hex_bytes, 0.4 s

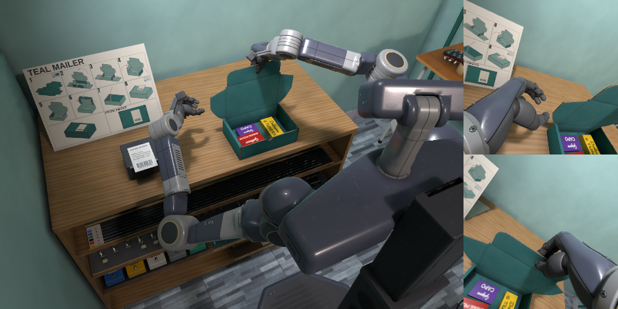R 94 747 1058, -8 98 19, -40 -21 89, 0, tips 14 41 124, 22 53 126, 3 53 125, -10 40 60, -21 40 54. L -108 841 965, 70 50 52, 59 0 -80, 24, tips 15 -27 124, 24 -66 125, 6 -66 125, -10 -40 66, -21 -39 60. Base. Camera 1839, 1 75 66, 100 -1 0

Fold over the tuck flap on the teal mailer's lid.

7FB8047FC800800800FFF8008008007F87F47FA7F97F07F68018087EF7FB80E7EB800800800800800800BDF800800800800800800800800800800800800800800800800800800
